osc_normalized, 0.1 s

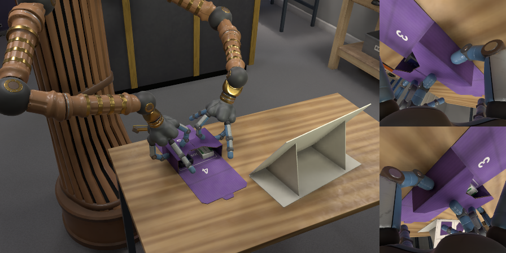R 588 -118 58, 17 36 -92, 39 83 40, 50, tips 0 -36 165, 145 0 158, 0 34 164, -146 0 158. L 651 20 56, -18 -40 -90, 37 82 -44, 48, tips 0 35 164, 146 0 157, 0 -33 163, -146 0 157. Base. Camera 1301 -1022 1010, -47 66 -59, 82 58 0

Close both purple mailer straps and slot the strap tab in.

[-0.012, -0.003, 0.008, 0.053, -0.024, -0.028, 0.63, 0.000, 0.009, -0.008, 0.000, 0.000, 0.000, 0.000, -0.006, -0.004, 0.000, 0.000, 0.000, 0.001, -0.010, 0.004, -0.044, 0.019, -0.029, 0.66, 0.000, 0.000, 0.000, 0.000, 0.000, 0.000, 0.000, 0.000, 0.000, 0.000, 0.000, 0.000, 0.000, 0.000, 0.000]
